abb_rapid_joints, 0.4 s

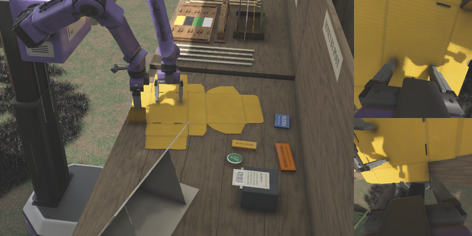R joints 126 17 29 120 -54 -28 65, 383 -86 100, -3 20 -98, 11 -97 -20, 90. L joints 111 -6 19 91 0 -19 -61, 481 46 18, 3 -26 -97, -99 -13 0, 90. Torso joints 813. Base. Camera 749 -1527 1011, -12 82 -56, 99 15 0
T_ROB_R: MoveAbsJ [125.9,16.5,29.3,120.3,-53.9,-27.8,65.2], vmax, fine, tool0;
T_ROB_R: g_MoveTo 89.5;
T_ROB_L: MoveAbsJ [111.5,-5.7,19.0,90.7,-0.2,-19.4,-61.1], vmax, fine, tool0;
T_ROB_L: g_MoveTo 90.4;
Set_torso [812.7];
Set_base [0.0,0.0,0.0];

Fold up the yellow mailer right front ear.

T_ROB_R: MoveAbsJ [125.1,19.4,28.9,120.3,-54.9,-27.5,63.3], vmax, fine, tool0;
T_ROB_R: g_MoveTo 89.8;
T_ROB_L: MoveAbsJ [111.1,-6.2,18.6,89.9,0.0,-19.9,-60.6], vmax, fine, tool0;
T_ROB_L: g_MoveTo 91.0;
Set_base [0.1,0.0,0.0];
